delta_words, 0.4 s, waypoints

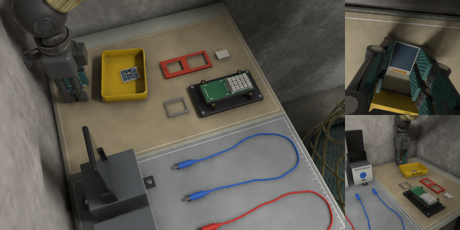R -222 637 427, 0 100 0, -11 0 99, 33. Base. Camera 656, -1 87 49, 100 1 0

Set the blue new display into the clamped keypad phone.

R right 13 up 3 away 1 tipnear 1 close 6 B500500500
